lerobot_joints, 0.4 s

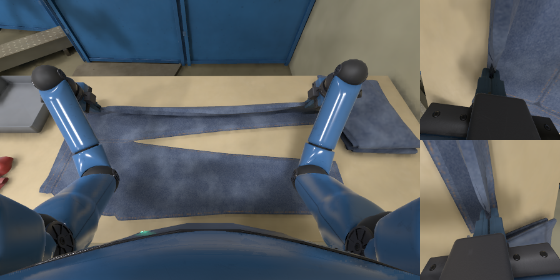R joints 21 29 101 7 -112 -108, 594 -389 878, 32 0 -95, 95 0 32, 6. L joints 28 30 97 9 -110 -114, 581 447 868, 31 0 -95, -95 0 -31, 5. Torso joints 552. Base. Head 0 60. Camera 97 0 1461, 50 0 -87, 0 -100 0
{"right_j1.pos": 21.4, "right_j2.pos": 28.7, "right_j3.pos": 100.8, "right_j4.pos": 7.4, "right_j5.pos": -112.0, "right_j6.pos": -107.6, "right_grip.pos": 6, "left_j1.pos": 28.2, "left_j2.pos": 29.8, "left_j3.pos": 97.0, "left_j4.pos": 9.1, "left_j5.pos": -110.2, "left_j6.pos": -113.6, "left_grip.pos": 5, "t1.pos": 552.5, "forward.pos": 0.0, "left.pos": 0.0, "turn_left.pos": 0.0, "pan.pos": 0.0, "tilt.pos": 60.1}

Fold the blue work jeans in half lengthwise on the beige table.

{"right_j1.pos": 23.2, "right_j2.pos": 24.7, "right_j3.pos": 108.9, "right_j4.pos": 9.5, "right_j5.pos": -112.4, "right_j6.pos": -107.5, "right_grip.pos": 8, "left_j1.pos": 30.3, "left_j2.pos": 25.9, "left_j3.pos": 104.3, "left_j4.pos": 11.5, "left_j5.pos": -110.0, "left_j6.pos": -114.3, "left_grip.pos": 5, "t1.pos": 552.6, "forward.pos": -0.1, "left.pos": 0.1, "turn_left.pos": 0.0, "pan.pos": -0.1, "tilt.pos": 60.1}
